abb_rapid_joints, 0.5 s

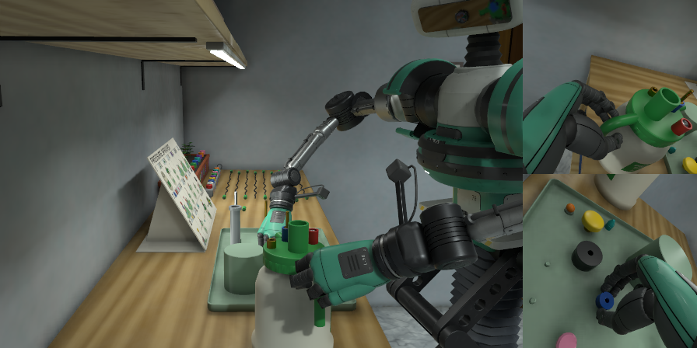R joints 72 75 -102 114 93 -30 -37, 380 -212 21, 0 -1 -100, 42 91 -1, 23, tips 15 27 125, 24 65 126, 6 65 126, -10 40 66, -22 39 60. L joints 18 96 -41 125 137 -10 6, 418 211 180, 1 -81 -59, -100 -7 7, 20, tips 15 -29 124, 24 -64 126, 6 -65 125, -10 -41 66, -22 -39 60. Torso joints 283. Base. Camera 622 859 474, -17 -96 -20, -98 17 1
T_ROB_R: MoveAbsJ [72.3,74.7,-101.8,114.2,92.7,-29.8,-37.1], vmax, fine, tool0;
T_ROB_R: g_MoveTo 23.3;
T_ROB_R: Set_thumb [14.9,26.8,124.7];
T_ROB_R: Set_index [24.0,64.7,125.8];
T_ROB_R: Set_middle [6.3,65.4,125.9];
T_ROB_R: Set_ring [-10.0,40.0,66.2];
T_ROB_R: Set_little [-21.7,38.9,59.5];
T_ROB_L: MoveAbsJ [17.8,96.2,-40.8,125.1,136.7,-9.9,6.5], vmax, fine, tool0;
T_ROB_L: g_MoveTo 20.5;
T_ROB_L: Set_thumb [15.0,-29.3,124.3];
T_ROB_L: Set_index [23.8,-64.5,125.5];
T_ROB_L: Set_middle [6.5,-65.2,125.1];
T_ROB_L: Set_ring [-10.3,-40.6,66.0];
T_ROB_L: Set_little [-21.8,-38.8,59.5];
Set_torso [282.8];
Set_base [0.0,0.0,0.0];

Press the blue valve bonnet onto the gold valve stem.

T_ROB_R: g_MoveTo 3.4;
T_ROB_R: Set_thumb [16.7,44.2,119.3];
T_ROB_R: Set_index [22.4,55.5,123.3];
T_ROB_R: Set_middle [5.5,56.5,122.4];
T_ROB_R: Set_ring [-10.0,40.0,63.2];
T_ROB_R: Set_little [-20.7,39.9,57.5];
T_ROB_L: MoveAbsJ [17.8,96.2,-40.8,125.1,136.8,-9.9,6.4], vmax, fine, tool0;
T_ROB_L: g_MoveTo 20.2;
T_ROB_L: Set_thumb [14.9,-29.4,124.3];
T_ROB_L: Set_index [23.7,-64.2,125.5];
T_ROB_L: Set_little [-21.5,-38.7,59.5];
Set_base [0.0,0.1,0.0];
